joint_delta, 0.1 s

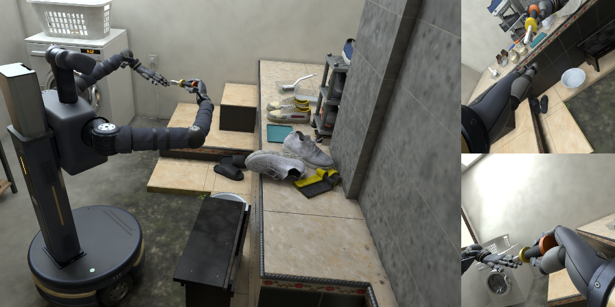R joints 85 36 -87 76 22 25 125, 667 -15 909, -7 98 -17, 85 14 51, 11, tips 16 32 124, 25 64 126, 6 54 124, -10 43 56, -22 41 51. L joints 76 48 -49 79 97 -78 -30, 620 250 820, 8 -13 -99, -54 82 -15, 29, tips 56 -104 74, 27 -144 97, 4 -153 102, -18 -145 97, -40 -123 85. Torso joints 400. Base. Camera -482 -1298 1564, 65 55 -53, 67 -74 6

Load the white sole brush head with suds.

R500501500502500499500489t507532485i494470485m499498499r500499500l500500500 L500501500501500500501501t500500500i500500500m500499500r500500500l500500500 B493500486
